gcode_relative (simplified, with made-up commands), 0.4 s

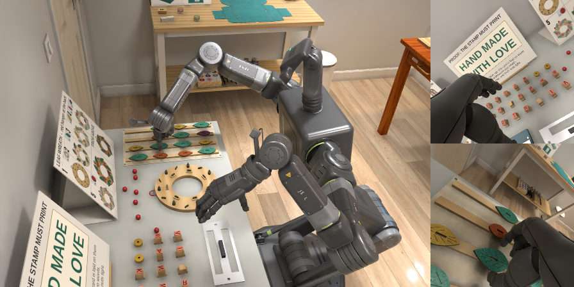R 548 -239 849, -1 -3 -100, -12 -99 3, 30, tips 15 16 125, 15 77 126, 6 44 75, -10 40 66, -22 39 60. L 425 384 1109, 2 0 -100, -100 0 -2, 96, tips 15 12 123, 21 -106 124, 4 -106 125, -13 -107 122, -28 -104 102. Base. Camera 597 1098 1898, -16 -77 -62, -98 17 3

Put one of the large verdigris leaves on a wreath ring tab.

T1 G91 G1 X0.1 Y-0.4 Z-10.0 A0.0 B0.0 C0.0 S29.1
